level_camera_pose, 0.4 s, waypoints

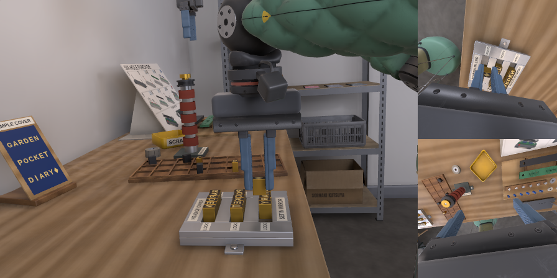R -49 -96 1101, 0 100 0, 10 0 100, 110. L 57 157 468, 0 100 1, -99 -1 13, 17. Camera 234, -1 20 98, 100 7 0
R488476525500600500510500600110 L514539367500600501401499513017

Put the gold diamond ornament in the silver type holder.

L516546365500600501401500515000
